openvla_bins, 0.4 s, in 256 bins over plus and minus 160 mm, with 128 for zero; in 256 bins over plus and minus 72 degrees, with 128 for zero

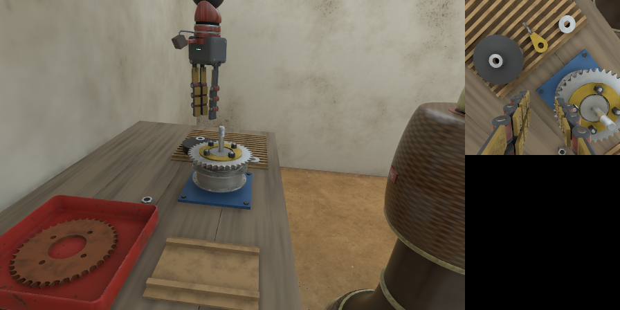R -70 -121 707, -5 92 39, 71 31 -63, 36. Camera 356, 6 -91 -40

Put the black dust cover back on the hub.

111 133 196 129 114 122 88
